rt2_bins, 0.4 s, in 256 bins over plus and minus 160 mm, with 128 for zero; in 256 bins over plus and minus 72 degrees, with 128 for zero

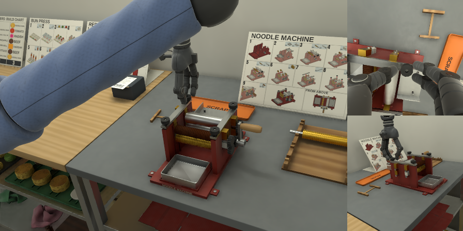R 560 -729 187, 0 0 -100, 90 -44 0, 32, tips 0 -28 176, 15 26 178, -15 27 178. Base. Camera -506 -666 760, 85 -1 -52, -7 -99 -11

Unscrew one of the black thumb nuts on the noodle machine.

0 129 128 126 128 128 84 222 128 133 128 128 123 128 128 123 128 128 128 128
